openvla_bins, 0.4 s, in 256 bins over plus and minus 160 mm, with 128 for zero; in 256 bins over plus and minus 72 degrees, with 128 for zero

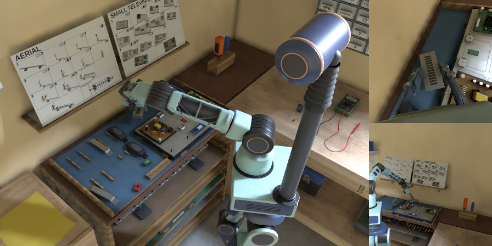R -231 -78 1870, 4 22 97, 100 8 -6, 51. Base. Camera 1299, 1 -74 -68

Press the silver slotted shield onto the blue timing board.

201 142 106 126 142 142 77 128 128 128
